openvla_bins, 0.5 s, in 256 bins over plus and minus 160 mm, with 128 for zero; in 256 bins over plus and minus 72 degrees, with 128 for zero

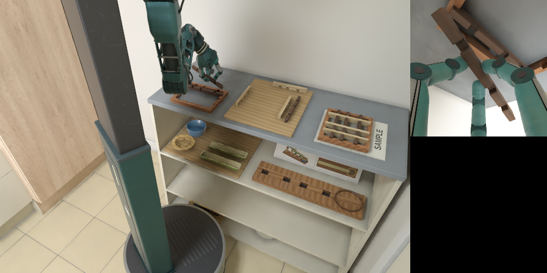R 21 -277 1359, 12 54 83, -95 -18 25, 24, tips 0 -24 152, 11 7 154, -20 12 152. Base. Camera 756, -2 -77 -64

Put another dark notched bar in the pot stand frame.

109 166 135 99 102 113 15 128 128 128 128 128 128 128 128 128 128 128 128
